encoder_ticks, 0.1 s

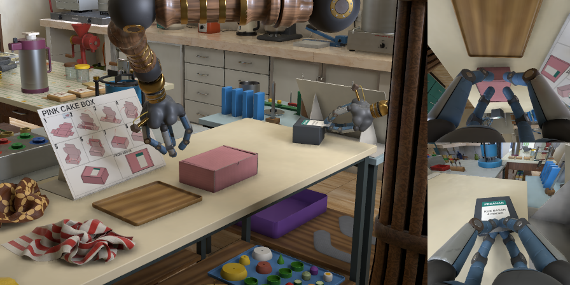R joints 95 81 -144 92 -115 -31 -39, 572 -611 80, 90 23 -37, -8 -75 -66, 4, tips 0 -11 179, 12 0 180, -1 12 179, -13 0 181. L joints 53 92 -119 106 100 -44 -91, 641 206 156, 4 -37 -93, 71 67 -24, 34, tips 0 27 179, 27 0 179, 0 -27 179, -27 0 179. Torso joints 443. Base. Camera -674 1507 734, 63 -72 -29, -75 -66 0
3124,2975,414,3095,737,1699,1601,4,0,-11,179,12,0,180,-1,12,179,-13,0,181,2653,3098,699,3250,3185,1549,1014,34,0,27,179,27,0,179,0,-27,179,-27,0,179,443,0,0,2048

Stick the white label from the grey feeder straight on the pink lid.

3124,2974,415,3094,738,1700,1601,0,0,4,171,-7,0,168,0,-6,168,10,0,167,2653,3098,699,3249,3185,1549,1013,35,0,27,179,28,0,179,0,-27,179,-27,0,179,443,0,0,2048
